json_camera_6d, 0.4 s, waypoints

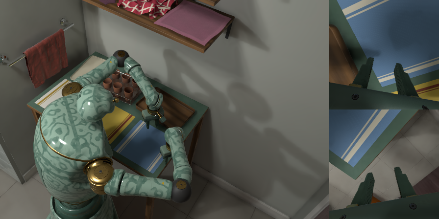R 29 258 1606, -8 66 75, 92 -25 32, 40. L -69 86 1750, -8 66 74, -91 25 -32, 41. Base. Camera 1455, 8 -66 -75
{"right": {"position": [0.029, 0.258, 1.606], "rotation": [-0.394, -0.708, 0.586, 0.916, -0.247, 0.317], "gripper": 0.040}, "left": {"position": [-0.069, 0.086, 1.750], "rotation": [0.397, 0.707, -0.585, -0.914, 0.247, -0.322], "gripper": 0.041}, "base": [0.000, 0.000, 0.000]}

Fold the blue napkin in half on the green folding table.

{"right": {"position": [0.028, 0.258, 1.605], "rotation": [-0.394, -0.709, 0.586, 0.916, -0.247, 0.317], "gripper": 0.040}, "left": {"position": [-0.069, 0.086, 1.749], "rotation": [0.397, 0.708, -0.585, -0.914, 0.247, -0.322], "gripper": 0.041}, "base": [-0.007, -0.051, 0.144]}
